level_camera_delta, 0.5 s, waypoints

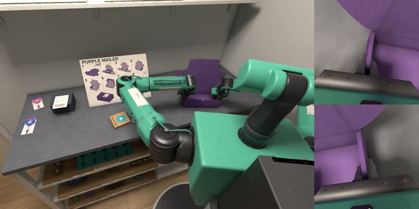R 440 727 890, -1 88 47, 100 0 2, 9. L 215 712 890, -1 86 51, 100 0 2, 8. Base. Camera 747, 3 67 74, 100 -4 0

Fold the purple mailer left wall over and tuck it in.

R499509502504500500491 L498537501499500500501 B500500500
